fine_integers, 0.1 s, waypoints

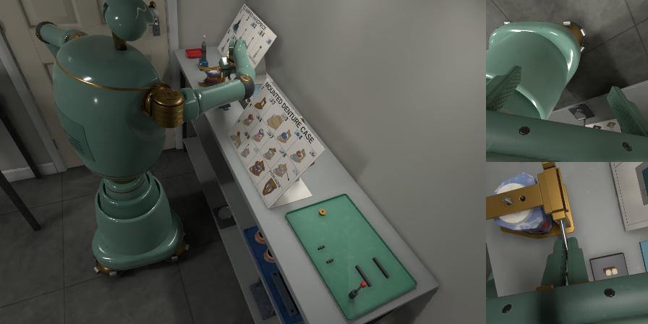R 644 -1 940, 22 41 -89, 89 -46 0, 5. L 113 339 650, -8 -26 -96, 96 24 -15, 110. Base. Camera -390 -881 1744, 57 39 -72, 65 -75 11
64393,-57,93952,-24201,-14679,-5974,471,11298,33891,65008,18435,23949,-3943,11000,0,0,0

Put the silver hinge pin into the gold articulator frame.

64874,838,94030,-24222,-14622,-6079,40,11250,33875,65041,18403,23862,-3952,11000,15,12,0
